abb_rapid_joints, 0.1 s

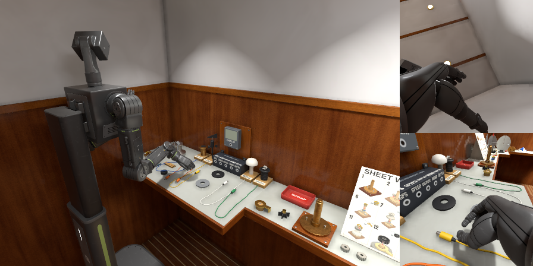R joints -5 -1 -18 96 -51 -79 129, 458 -206 67, 59 -5 -80, -7 -100 0, 2, tips 13 28 103, 14 50 103, 5 37 62, -8 34 55, -18 33 50. L joints -22 13 -10 135 12 47 -87, 353 202 487, 52 50 69, 6 79 -61, 81, tips 13 10 103, 18 -89 104, 3 -90 105, -11 -90 102, -24 -88 86. Torso joints 916. Base. Camera -415 -1002 731, 72 60 -35, 63 -78 -3
T_ROB_R: MoveAbsJ [-4.6,-1.3,-18.5,96.3,-51.3,-79.5,128.6], vmax, fine, tool0;
T_ROB_R: g_MoveTo 2.1;
T_ROB_R: Set_thumb [13.4,28.3,102.5];
T_ROB_R: Set_index [13.9,49.6,103.2];
T_ROB_R: Set_middle [4.9,36.5,61.7];
T_ROB_R: Set_ring [-8.4,33.6,54.7];
T_ROB_R: Set_little [-17.8,33.0,49.5];
T_ROB_L: MoveAbsJ [-21.9,13.2,-10.1,134.7,11.9,47.3,-87.0], vmax, fine, tool0;
T_ROB_L: g_MoveTo 80.6;
T_ROB_L: Set_thumb [12.7,10.3,103.3];
T_ROB_L: Set_index [17.8,-89.0,104.3];
T_ROB_L: Set_middle [3.3,-89.5,105.3];
T_ROB_L: Set_ring [-10.6,-90.1,102.1];
T_ROB_L: Set_little [-23.6,-87.9,85.7];
Set_torso [916.4];
Set_base [0.0,0.0,0.0];

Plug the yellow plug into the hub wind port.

T_ROB_R: MoveAbsJ [-1.9,-1.1,-19.1,91.0,-50.7,-80.1,131.5], vmax, fine, tool0;
T_ROB_R: g_MoveTo 13.1;
T_ROB_R: Set_thumb [12.4,21.1,104.5];
T_ROB_R: Set_index [12.1,57.9,105.2];
T_ROB_R: Set_middle [4.8,36.3,62.4];
T_ROB_R: Set_ring [-8.5,33.4,55.9];
T_ROB_R: Set_little [-18.0,33.0,50.5];
T_ROB_L: MoveAbsJ [-21.8,13.2,-10.1,134.7,11.9,47.2,-87.0], vmax, fine, tool0;
Set_base [-0.1,-0.2,0.0];
